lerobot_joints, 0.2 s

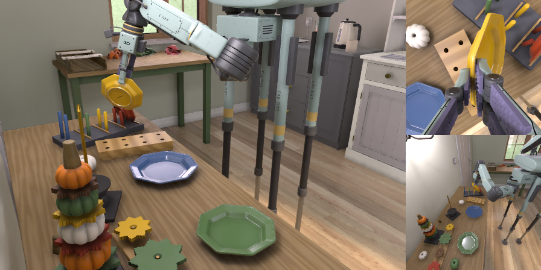R joints -49 101 58 120 74 98 -30, 625 -117 245, 22 -17 -96, -72 -70 -4, 5. Torso joints 613. Base. Camera 1159 877 499, -61 -69 -38, -75 66 0
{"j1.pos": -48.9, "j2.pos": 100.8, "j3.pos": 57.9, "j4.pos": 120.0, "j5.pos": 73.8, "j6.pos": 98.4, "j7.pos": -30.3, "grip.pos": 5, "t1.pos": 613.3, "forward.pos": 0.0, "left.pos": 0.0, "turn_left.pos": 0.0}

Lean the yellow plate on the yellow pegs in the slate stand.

{"j1.pos": -43.4, "j2.pos": 106.4, "j3.pos": 60.7, "j4.pos": 117.1, "j5.pos": 73.0, "j6.pos": 97.0, "j7.pos": -24.9, "grip.pos": 0, "t1.pos": 614.9, "forward.pos": 0.1, "left.pos": 0.0, "turn_left.pos": 0.0}
